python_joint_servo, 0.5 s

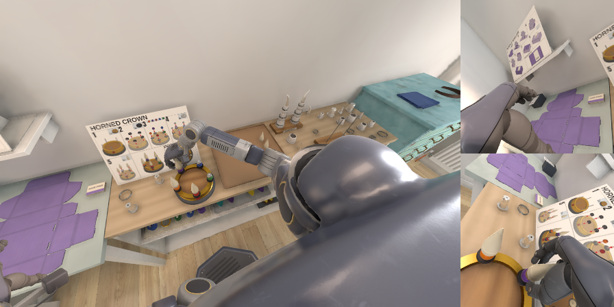R joints 36 48 -67 80 57 -66 -24, 549 -92 110, 0 -1 -100, 61 79 -1, 31, tips 15 24 124, 24 70 125, 6 70 125, -10 40 66, -21 40 59. L joints -81 29 127 141 22 -66 -44, 400 329 264, 54 17 -83, -79 -24 -56, 96, tips 15 12 123, 21 -106 124, 4 -106 125, -13 -107 122, -28 -104 102. Torso joints 622. Base. Head -37 52. Camera 93 -46 697, 50 -37 -78, -60 -80 0
right.servo_j([0.620, 0.832, -1.162, 1.389, 1.002, -1.146, -0.415])
right.gripper.move(0.031)
right.move_thumb(0.015, 0.024, 0.124)
right.move_index(0.024, 0.070, 0.125)
right.move_middle(0.006, 0.070, 0.125)
right.move_ring(-0.010, 0.040, 0.066)
right.move_little(-0.021, 0.040, 0.059)
left.servo_j([-1.412, 0.510, 2.211, 2.463, 0.386, -1.150, -0.763])
left.gripper.move(0.096)
left.move_thumb(0.015, 0.012, 0.123)
left.move_index(0.021, -0.106, 0.124)
left.move_middle(0.004, -0.106, 0.125)
left.move_ring(-0.013, -0.107, 0.122)
left.move_little(-0.028, -0.104, 0.102)
torso.move(0.622)
base.move(0.000, 0.000, 0.000)
head.move(-0.642, 0.901)

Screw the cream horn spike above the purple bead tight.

right.servo_j([0.307, 1.098, -1.070, 0.762, 1.540, -1.563, -1.625])
right.gripper.move(0.032)
right.move_index(0.023, 0.069, 0.125)
right.move_ring(-0.010, 0.040, 0.065)
right.move_little(-0.021, 0.039, 0.060)
left.servo_j([-1.413, 0.510, 2.213, 2.464, 0.388, -1.151, -0.764])
